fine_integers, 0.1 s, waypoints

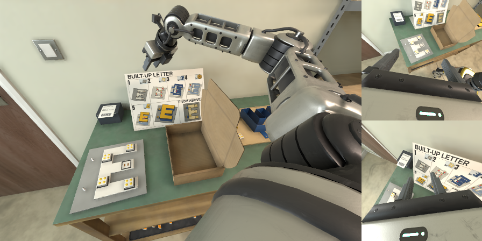R 584 -362 346, 71 5 -71, 7 -100 0, 44. L 381 171 420, 32 -70 -64, -91 -42 0, 110. Base. Head -44 40. Camera 101 -59 526, 55 -53 -65, -70 -72 0
58412,-36169,34553,-28728,-1010,-11915,4371,38081,17138,41966,21015,-13400,9870,11000,0,0,0,-7716,7016

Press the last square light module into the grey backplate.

57840,-38978,34139,-28846,-633,-12004,4371,38108,17155,41893,21017,-13424,9915,11000,-2,-1,-1,-7619,7028
